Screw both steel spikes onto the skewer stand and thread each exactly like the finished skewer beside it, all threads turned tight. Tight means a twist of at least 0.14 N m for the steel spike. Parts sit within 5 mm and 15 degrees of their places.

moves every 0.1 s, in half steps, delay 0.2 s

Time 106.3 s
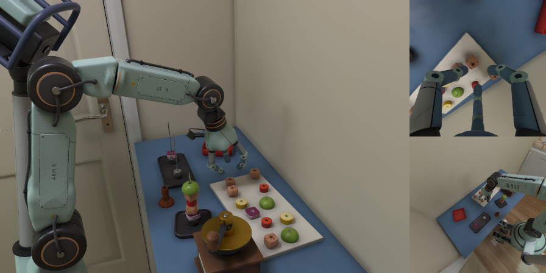C527 R506635466523596518576471558042t500471646i525515647m475514647e416552419

R500536500
R500518500
hold
hold
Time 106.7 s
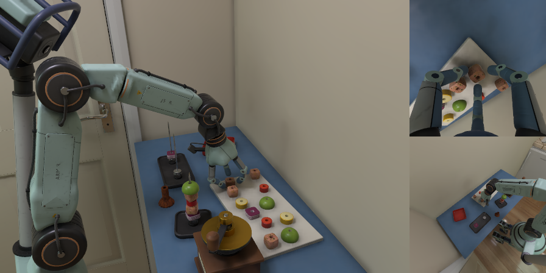C527 R506647466523596517577471556042t500471646i525515647m475514647e419553421

Rt500505500i496497500m505497500
hold
Rt500505500i496497500m505497500
Rt500505500i495498500m505497500
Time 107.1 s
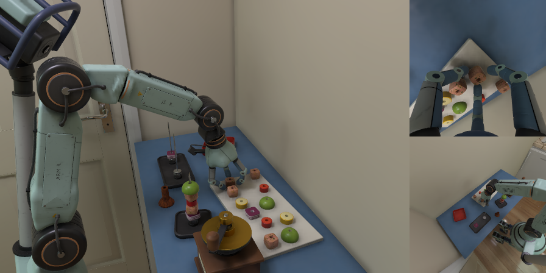C527 R506647466523596517577471556037t500474646i523513647m477513647e419553421

Rt500502500i495498500m501500500
Rt500499500i495498500
Rt500503499i498498499m504497498
Rt500506498i496497498m508495497
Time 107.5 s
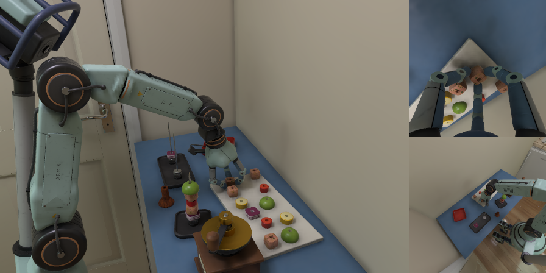C527 R506647466523596517577471556030t500477647i519511647m480512647e419553421

Rt500505498i498498498m507496497
Ri497498498
Rm505496498
Rm504496499
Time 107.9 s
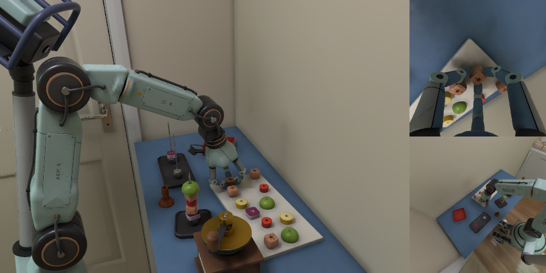C527 R506647466523596517577471556028t500477647i519510647m482512647e419553421

hold
R500498500
R500482500
R498460501501500498500
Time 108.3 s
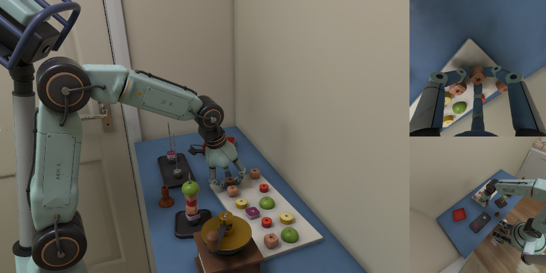C527 R506647466523596517577471556028t500477646i519510646m481511647e419553421

R484438514
R466422530499498496500
R448422545499494496500
R434430556501494496500m504495498
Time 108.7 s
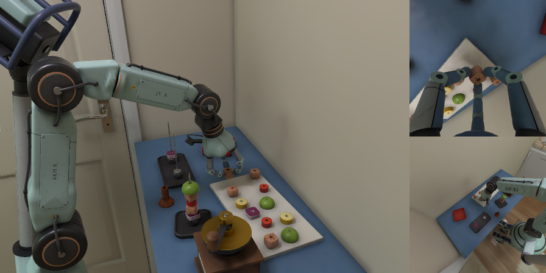C527 R504637468524595517577470556028t500477646i519510646m481511647e416552419

R429438561502492499500t500505499i496498499m505495497
R427440565503492503500m506494497
R427444567503492505500t500506498i495498498
R424448568503490505500
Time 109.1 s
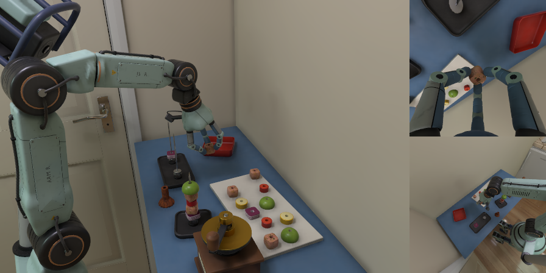C527 R490622480526595519573468560028t500477647i518510646m481511647e408551413

R424450570503490505500
R422452569501492504500
R424456568499494502500
R430462563496494501500
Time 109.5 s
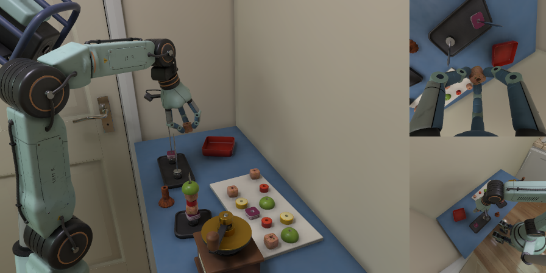C527 R473610495523595522570469564027t500477647i518510646m481510647e409551409

R446478549
R463496535
R483502516501498502500
hold
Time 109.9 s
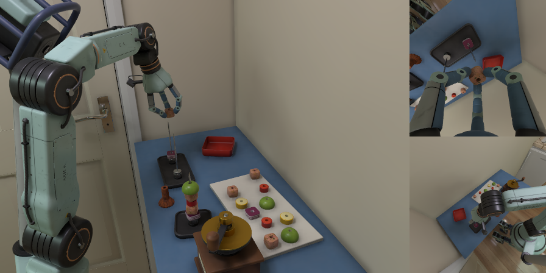C527 R460604507522595520568470567027t500477647i518510646m481510647e414551413

R500500500i497497499
hold
R500502500500498500500
R500510500500492500500
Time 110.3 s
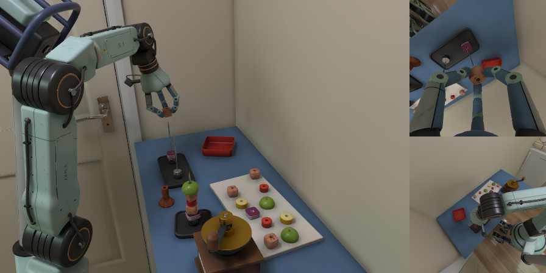C527 R459604508521596521568471567028t500477647i518510646m481510647e415552414

R502520499500486500500
R502530499500488500500
R500538500
R498550499502498499500
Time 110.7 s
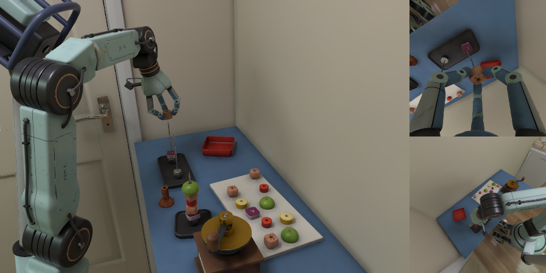C527 R459607508520596522563471572028t500477647i518510646m481510647e415552414

R500564500505500495500
R501572498511500491500
R499576498514500487500
R497576497514500487500
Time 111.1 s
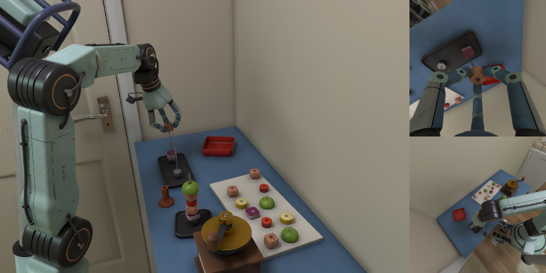C527 R459619508521594525561467572028t500477647i518510646m481510647e414551412

R498572499511500491500
R500558500508500494500
R502538501
R502520501
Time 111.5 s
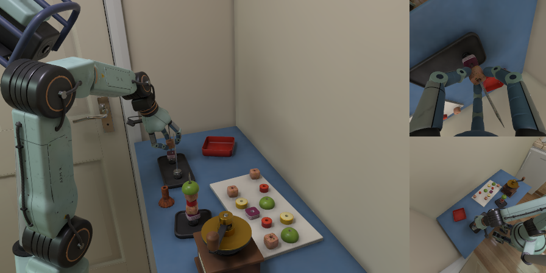C527 R458635508529590533558456568028t500478646i518510647m481511647e413551409

hold
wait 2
Rt500503499i498498499m503497498
Rt500501500i499500500m501500500
Rt500498500i502501500m498501500
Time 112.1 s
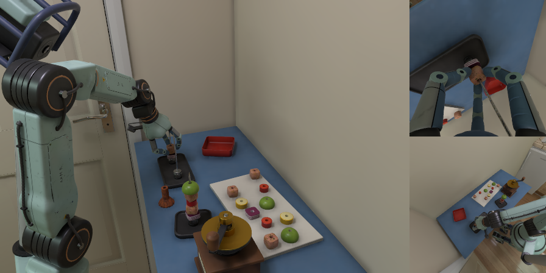C527 R458638507529589534558455568028t500478646i518510647m481511647e413551410

Rt500496500i504502500m496502500
Rt500493500i506504500m493503499
Rt500493500i505503500m495502499
Rt500494501
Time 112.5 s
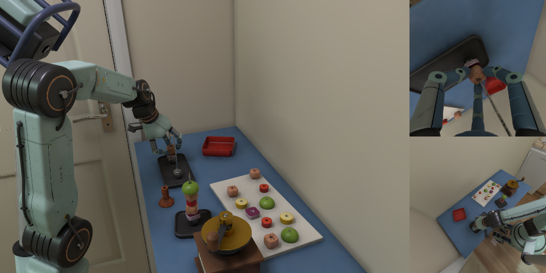C527 R458639508529589534558455568032t500476646i520511647m479513647e413551410

Rt500499500
Rt500502500
R498498499
Rm501500500
hold
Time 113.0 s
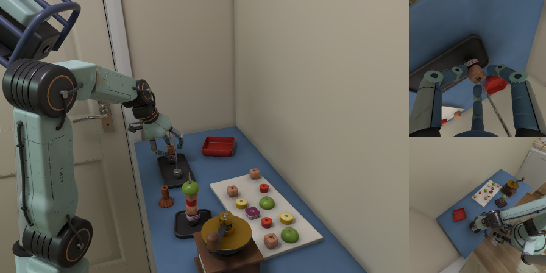C527 R458638508529589534558455568043t500470646i525514647m475515647e413551410

hold
R499480498
R495456495
R493426490
R491402489499500502500
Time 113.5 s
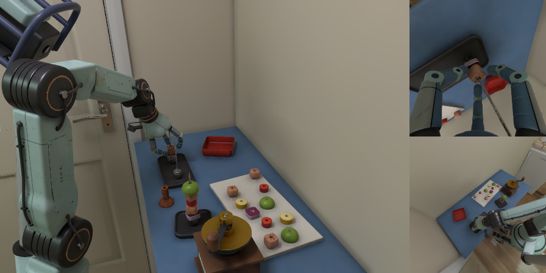C527 R458637507529589534558455568042t500471646i525514647m475515646e413551409

R487388486
R490386483498500501500i499500500
R505406468498504501500t500503499i495497498m504497498
R526432453495508503500t500503500i498499500m502498500
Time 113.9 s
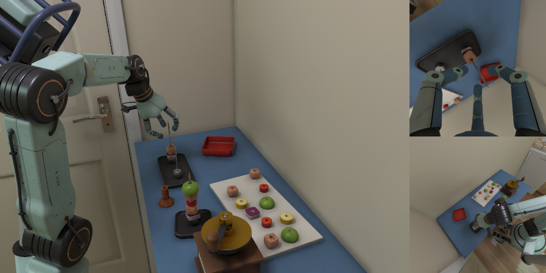C527 R456617505529590534558455568042t500471646i525514647m475515646e411551402

R550472433491512508500t500502499i496498499m503498499
R571504418490516514500t500499501i501501501m498501501
R579522414490520514500t500502500i496498499m503498499
R580526415491522510500t500499501i501500501m499501501
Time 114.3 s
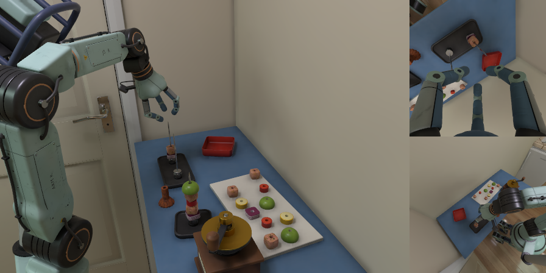C527 R461602495527592529563460566036t500474646i522513646m478513646e407551398

R580530415493526504500t500503499i496498499m504498499
R579532414496528501500t500500501i502501501m499501501
R579530412498528499500
R579530414499528498500
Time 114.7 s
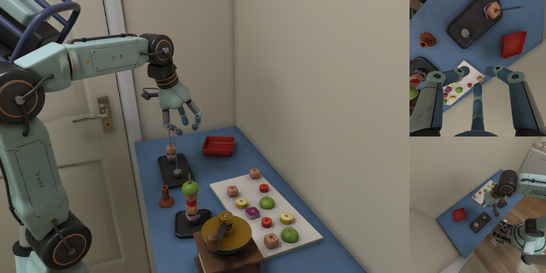C527 R478607476524595520576469557034t500474646i521512646m479512646e400550404

R581532413497530497500t500499500
R581532413499530498500
R581532413498528499500
R581532413496526505500
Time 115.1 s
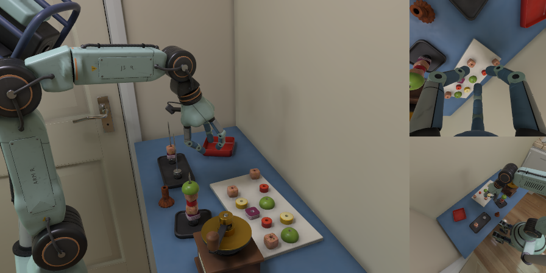C527 R495613457527595514586469540036t500474647i522513647m478513647e399550412

R583532413494524521500
R583536413490522535500
R580540417490520537500
R571542427489516530500
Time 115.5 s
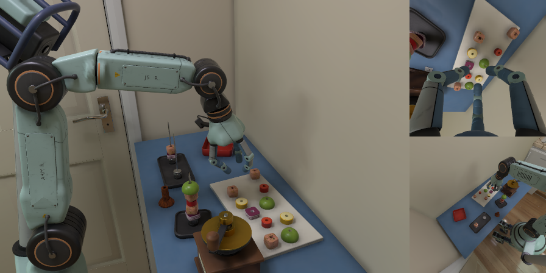C527 R512620438522597508594477523036t500474647i522513647m478513647e413552419

R548540449493510517500
R524538476496506505500
R507522491
hold
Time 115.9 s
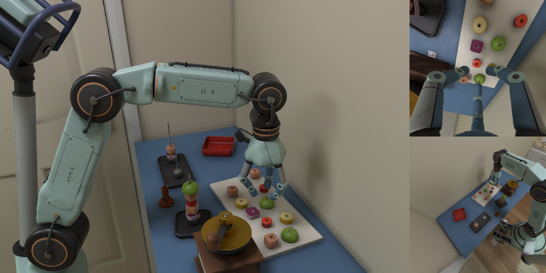C527 R526628422500600501599500513036t500474647i522513647m478513647e439560420

hold
hold
hold
R500514500
R500528500
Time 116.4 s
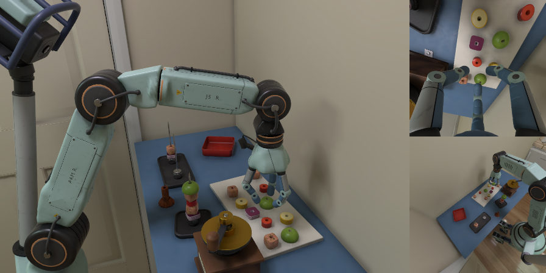C527 R527631421500600500599500512036t500474647i522513647m478513647e440560420

R501544498
R499556498
R498556499
R500550500
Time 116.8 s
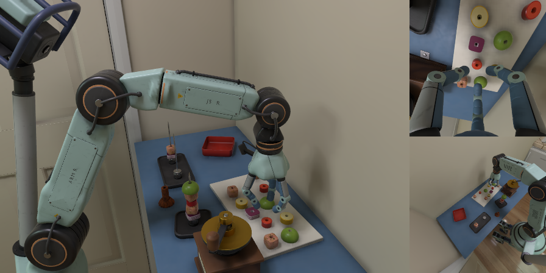C527 R527637421501600500599500512036t500474647i522513647m478513647e441561420

R500538500
R500526500
R500512500
hold
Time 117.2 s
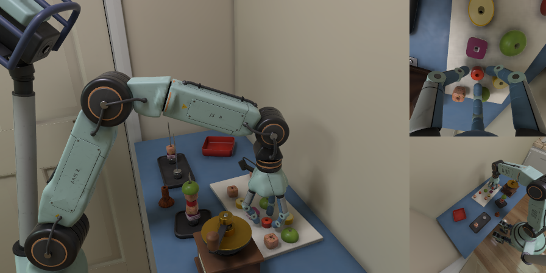C527 R527648421500600500599500512036t500474647i522513647m478513647e443562420

hold
R500500500499502502500t500506500i495497500m504497500
hold
R500500500500500500500t500506500i495497500m504497500
